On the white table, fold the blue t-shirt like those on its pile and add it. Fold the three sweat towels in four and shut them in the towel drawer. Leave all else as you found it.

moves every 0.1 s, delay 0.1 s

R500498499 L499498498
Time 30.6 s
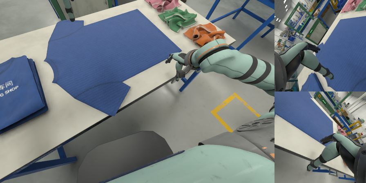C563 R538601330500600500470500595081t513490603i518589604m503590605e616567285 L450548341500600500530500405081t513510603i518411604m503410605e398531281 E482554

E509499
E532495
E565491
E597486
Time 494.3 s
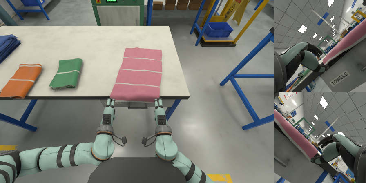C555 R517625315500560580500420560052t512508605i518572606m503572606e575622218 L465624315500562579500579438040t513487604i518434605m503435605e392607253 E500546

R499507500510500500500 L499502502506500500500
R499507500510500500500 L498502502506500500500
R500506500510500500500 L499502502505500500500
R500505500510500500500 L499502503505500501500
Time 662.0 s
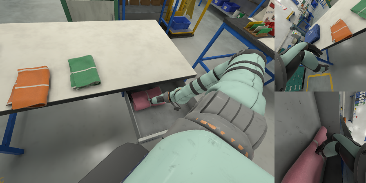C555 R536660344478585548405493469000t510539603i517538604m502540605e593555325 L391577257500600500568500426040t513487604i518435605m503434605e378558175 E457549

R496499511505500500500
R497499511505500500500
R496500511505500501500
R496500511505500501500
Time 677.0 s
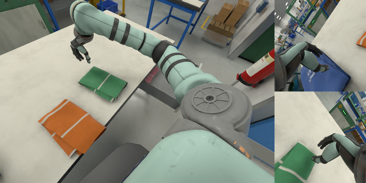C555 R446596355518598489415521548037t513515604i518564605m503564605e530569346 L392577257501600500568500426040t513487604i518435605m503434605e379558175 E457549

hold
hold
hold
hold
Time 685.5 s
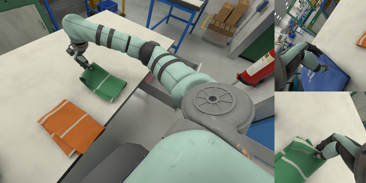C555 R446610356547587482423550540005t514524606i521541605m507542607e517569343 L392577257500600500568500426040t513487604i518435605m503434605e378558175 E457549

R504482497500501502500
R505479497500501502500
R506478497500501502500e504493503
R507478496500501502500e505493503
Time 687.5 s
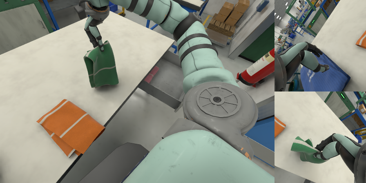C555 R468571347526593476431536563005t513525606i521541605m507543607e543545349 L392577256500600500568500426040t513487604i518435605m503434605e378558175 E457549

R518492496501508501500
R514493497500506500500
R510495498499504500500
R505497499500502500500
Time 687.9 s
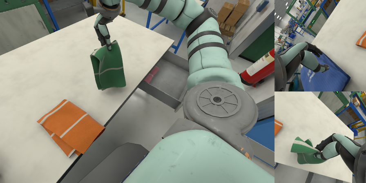C555 R475568346522594474438534571005t512525606i521541605m507543607e551540348 L391577257500600500568500426040t513487604i518435605m503434605e378558175 E457549

R502498499
hold
hold
hold
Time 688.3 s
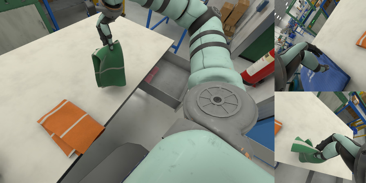C555 R476568345522594474440534572005t512525606i521541605m507543607e553539347 L391577257500600500568500426040t513487604i518435605m503434605e378558175 E457549

hold
hold
hold
hold
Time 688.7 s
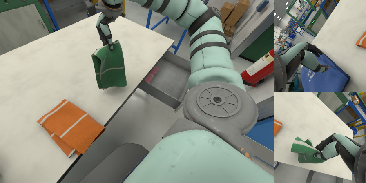C555 R476568345522594474440534572005t512525606i521541605m507543607e552539347 L391577257500600500568500426040t513487604i518435605m503434605e378558175 E457549

hold
hold
hold
hold
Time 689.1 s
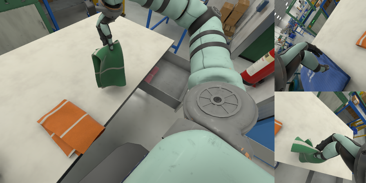C555 R476568345522594474440534572005t512525606i521541605m507543607e552539347 L391577257500600500568500426040t513487604i518435605m503434605e378558175 E457549

hold
hold
R505498498500503500500
R509498497500505500500
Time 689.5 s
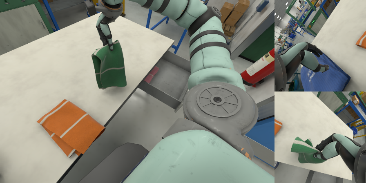C555 R476568345522594474440534572005t512525606i521541605m507543607e552539347 L391577257500600500568500426040t513487604i518435605m503434605e378558175 E457549

R514498496499508500500
R518499495499510500500
R521499495499511499500
R523499495499513499500
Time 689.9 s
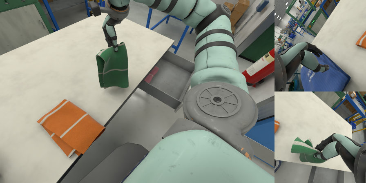C555 R482568344518594471449534579005t512525606i521541605m507543607e558537345 L392577257500600500568500426040t513487604i518435605m503434605e378558175 E457549

R523499495499514500500
R523500496499513499500
R523500496499513499500
R523499496499513499500
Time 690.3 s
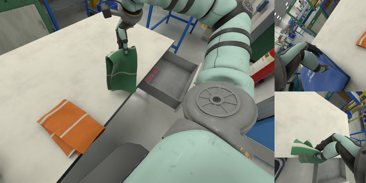C555 R491568342513593467466536587004t511525606i521541605m507543607e568532341 L391577257500600500568500426040t513487604i518435605m503434605e378558175 E457549

R523499497499513499500
R523500497499513500500
R523501497499513500500
R523501498498512500500
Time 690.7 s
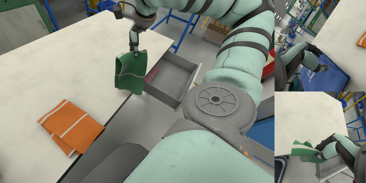C555 R502569341505593463487537592004t510525606i521541605m507543607e580525332 L391577257500600500568500426040t513487604i518435605m503434605e378558175 E457549

R524502498498512501500
R525504498498512501500
R526505499498511501500
R526506500498511501500
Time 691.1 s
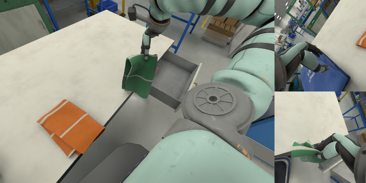C555 R511571340497592460501540592004t509525605i521540605m507543607e587520323 L391577257500600500568500426040t513487604i518435605m503434605e378558175 E457549

R525507499498512501500
R525508500499512501500
R524509501499512501500
R522509501498512501500
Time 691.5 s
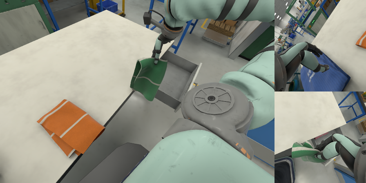C555 R522575340488591460517542589004t509526605i521540605m507544607e593513311 L391577257500600500568500426040t513487604i518435605m503434605e378558175 E457549

R519509502498511501500
R517510503498511501500
R515512503499510501500
R514514502499507501500
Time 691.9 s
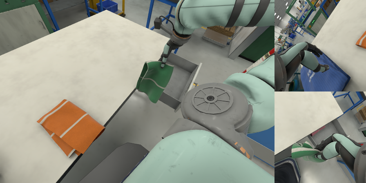C555 R530580342479589460531545583004t508526605i521540605m507544607e596510304 L391577257500600500568500426040t513487604i518435605m503434605e378558175 E457549

R513516502499506501500
R511519502500506502500
R510521503500506502500
R510521503500506502500
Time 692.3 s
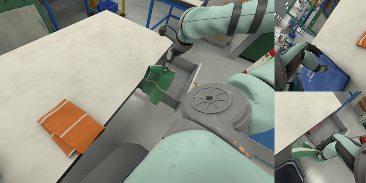C555 R536588343472588461539547579004t508526605i521540605m507544607e596509302 L391577257500600500568500426040t513487604i518435605m503434605e378558175 E457549

R510521504500506502500
R509521505499506501500
R508519507499505501500
R508517509500503501500
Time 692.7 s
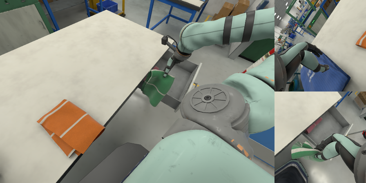C555 R540599346466586462545550574004t508526605i521540605m507544607e595511306 L391577257500600500568500426040t513487604i518435605m503434605e378558175 E457549

R508515511
R508514512
R510513513
R510513514
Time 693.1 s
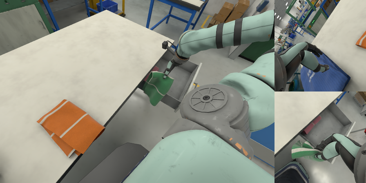C555 R543606351465586463546550573003t508526605i521540605m507544607e594513309 L391577257500600500568500426040t513487604i518435605m503434605e378558175 E457549

R510512515
R511512515
R511512515
R510512515
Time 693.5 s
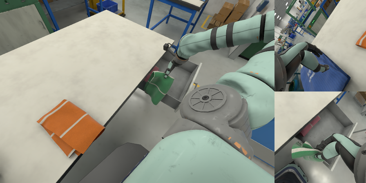C555 R547612358465586463546551573003t508526605i521540605m507544607e593516314 L391577257500600500568500426040t513487604i518435605m503434605e378558175 E457549

R510512515
R510512514
R511512514502501499500
R510512515
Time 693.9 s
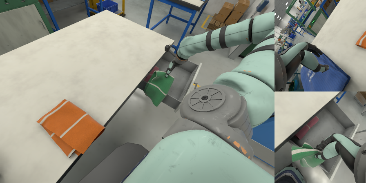C555 R552619365465586463546551573003t508526605i521540605m507544607e591520319 L391577257500600500568500426040t513487604i518435605m503434605e378558175 E457549

R510512515
R510512514501500499500m497489494
R510511514502500499500
R510511515
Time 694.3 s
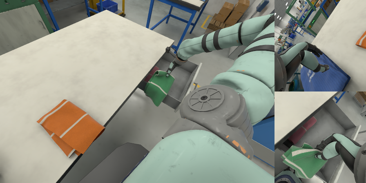C555 R556625372465587464547549573004t507526605i521540605m506544607e590525323 L391577257500600500568500426040t513487604i518435605m503434605e378558175 E457549

R510510514t508526491m501488494
R509508512
R507506509501500499500t509527491
R505504506i495488495
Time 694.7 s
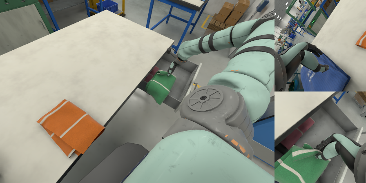C555 R560630378465587465547548574003t506526605i521540605m501543607e588529327 L391577257500600500568500426040t513487604i518435605m503434605e378558175 E457549

hold
R501498500501500500500
Ri497487494
R500498499
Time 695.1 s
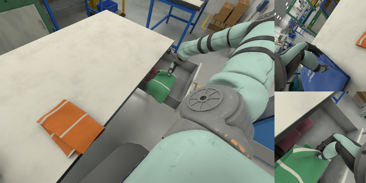C555 R562632380466588466547547575004t505526605i519541605m501543607e587531328 L391577257500600500568500426040t513487604i518435605m503434605e378558175 E457549

hold
Ri499486494
hold
R499498499i499487494m503488494
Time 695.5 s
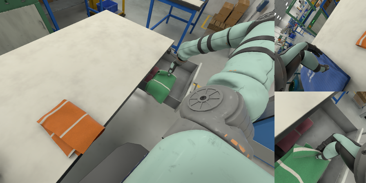C555 R562632380466588466547547575004t505526605i517540605m501544607e587531328 L391577257500600500568500426040t513487604i518435605m503434605e378558175 E457549

hold
hold
Rm500487494
hold
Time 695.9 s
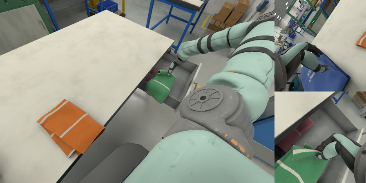C555 R561632380466588466547547575004t506526605i518539605m506544608e587531328 L391577257500600500568500426040t513487604i518435605m503434605e378558175 E457549

hold
Rt509528491
hold
hold
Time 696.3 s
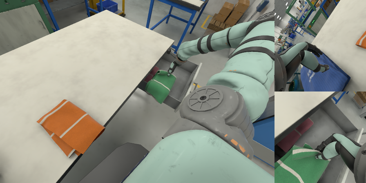C555 R561632380466588466547547575004t505525605i518539605m501543608e587531328 L391577257500600500568500426040t513487604i518435605m503434605e378558175 E457549

hold
hold
hold
hold
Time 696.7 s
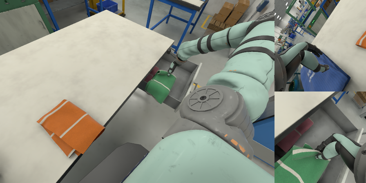C555 R561632380466588466547547575004t505525605i518539605m501543608e587531328 L391577257500600500568500426040t513487604i518435605m503434605e378558175 E457549

hold
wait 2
R502500501
R504502504501500500500
R505504507
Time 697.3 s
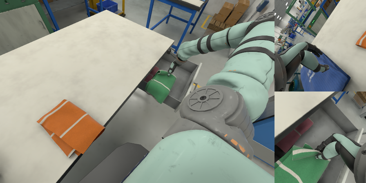C555 R562632381466588466547547575004t505525605i518539605m501543608e587531328 L391577257500600500568500426040t513487604i518435605m503434605e378558175 E457549

R506506509501501499500
R508507511502501499500
R509508512
R509509512502500499500
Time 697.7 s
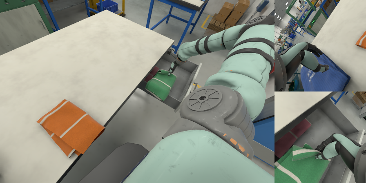C555 R565636386466589468548546575004t505525605i518539605m501543608e586534330 L391577257500600500568500426040t513487604i518435605m503434605e378558175 E457549

R508509512503500499500
R508509511t510529490
R508509511502500499500e492511507
R508509511502500499500
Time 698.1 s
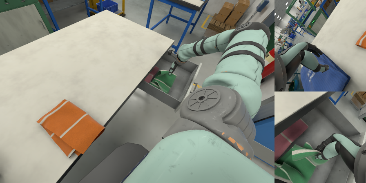C555 R569641391467589470548543576004t505525605i518539605m501543608e583540333 L391577257500600500568500426040t513487604i518435605m503434605e378558175 E457549

R508509511502501499500
R508510511503501499500
R508510511503500499500
R507511510503500499500
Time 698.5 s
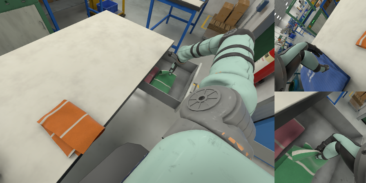C555 R572647397468591472549541577004t505525605i518539605m501543608e580546336 L391577257500600500568500426040t513487604i518435605m503434605e378558175 E457549

R507511509504501498500
R507511509504501498500
R507512509504500499500
R507512510504500498500
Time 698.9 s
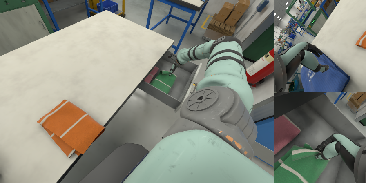C555 R575652402470592477550536579004t505525605i518540605m501543608e578554337 L391577257500600500568500426040t513487604i518435605m503434605e378558175 E457549

R507511510504501498500
R506510508504501498500
R506509507504500498500
R504507506504500498500
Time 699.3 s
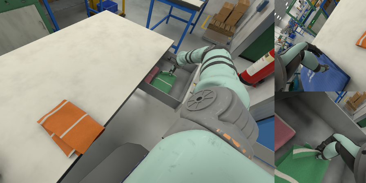C555 R578658406472594481551531580004t505526605i518540605m501544608e575562338 L391577257500600500568500426040t513487604i518435605m503434605e378558175 E457549

R503505503503500498500
R502502501
hold
hold
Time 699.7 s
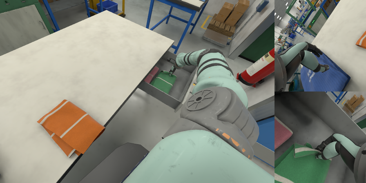C555 R579660408474595484551528581004t505526605i519541605m501544608e574567338 L391577257500600500568500426040t513487604i518435605m503434605e378558175 E457549

R501499501501500500500t509528491
R502498502502500499500t509519495i499495498m503496496
R502499502502500498500t508501499i500512501m502512500
R502499502502500499500t507488499i500524501m501519497
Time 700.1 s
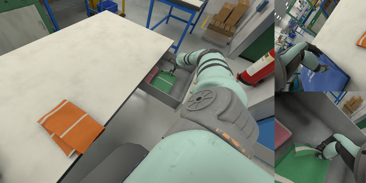C555 R580660409475596486552526582005t506527605i519543606m502545608e573567338 L391577257500600500568500426040t513487604i518435605m503434605e378558175 E457549

R502498502503500499500t507485499i500522499m501517497
R502497502t505484499i498519497m501513497
R502497502502500499500t503488499i499507499m501507499
R502497502502500499500t501495500i499501500m500503500
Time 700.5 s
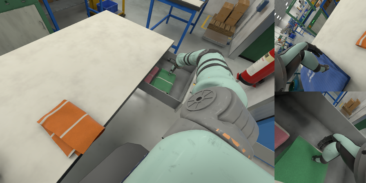C555 R581660410476596488552523582040t513513604i518567605m503564605e573567338 L391577257500600500568500426040t513487604i518435605m503434605e378558175 E457549

R502497502502500498500t499501500
R502497501502500498500
R501497502503500499500i500499500
R502497502
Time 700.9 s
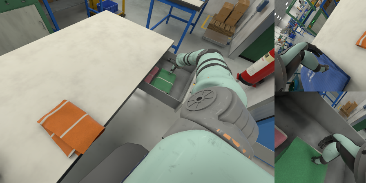C555 R582660412478597491553519583042t513511604i518566605m503566605e573567338 L391577257500600500568500426040t513487604i518435605m503434605e378558175 E457549

R502496501502500499500
R501496501502500498500
R500496501502500499500
R500497499502500499500
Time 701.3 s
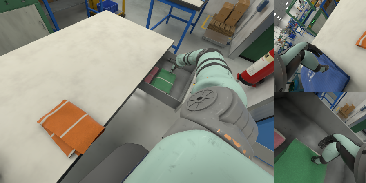C555 R582659413480598494553516584041t513512604i518566605m503566605e572567338 L391577257500600500568500426040t513487604i518435605m503434605e378558175 E457549

hold
hold
hold
R499494498
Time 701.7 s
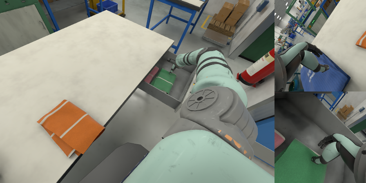C555 R582659413481598496553514584041t513512604i518566605m503566605e572566338 L391577257500600500568500426040t513487604i518435605m503434605e378558175 E457549

R499489498500500499500
R498484497499500498500e497480505
R497480495498499498500
R496477493496498498500
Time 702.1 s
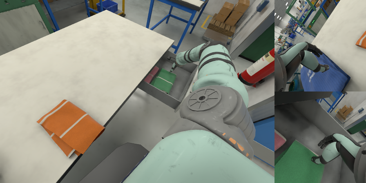C555 R582654412483598495553514584041t513512604i518566605m503566605e572560340 L391577257500600500568500426040t513487604i518435605m503434605e378558175 E457549

R495476492493497499500
R496476491491496500500
R496476490491495501500
R495478490492495501500
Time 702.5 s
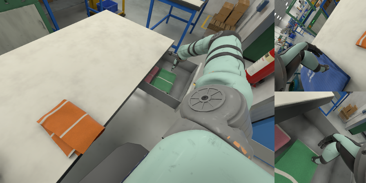C555 R580644409485597484549522584041t513512604i518566605m503566605e575550339 L391577257500600500568500426040t513487604i518435605m503434605e378558175 E457549

R496481491493496500500
R496485492495497500500
R497489494496498500500
R499493496
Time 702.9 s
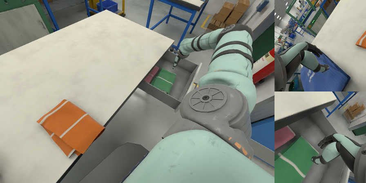C555 R579638405486596474544529585041t513512604i518566605m503566605e578544337 L391577257500600500568500426040t513487604i518435605m503434605e378558175 E457549

hold
hold
hold
R497492494499498500500t500494501i500506500m500506500
R493484489499497500500i500507500m500507500
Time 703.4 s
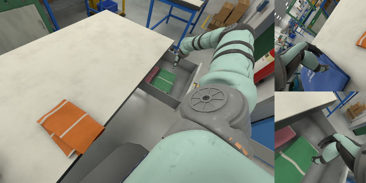C555 R579637405486595473544531584041t513512604i518566605m503566605e578543337 L391577257500600500568500426040t513487604i518435605m503434605e378558175 E457549

R488476484499495501500
R484470479499494501500t500498500
R481466475498493501500
R478465473497492501500
